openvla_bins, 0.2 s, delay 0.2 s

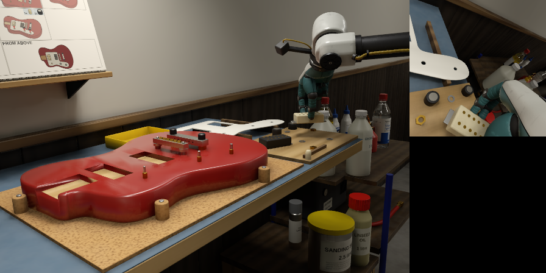R 268 -63 999, 4 97 24, 0 -25 97, 33, tips 15 23 124, 23 70 126, 6 70 125, -10 42 56, -22 41 51. Base. Camera 258, -4 -97 -24

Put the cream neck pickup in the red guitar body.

128 116 125 128 128 128 48 128 128 128 128 128 128 128 128 128 128 128 128 128 128 128 128 128 128
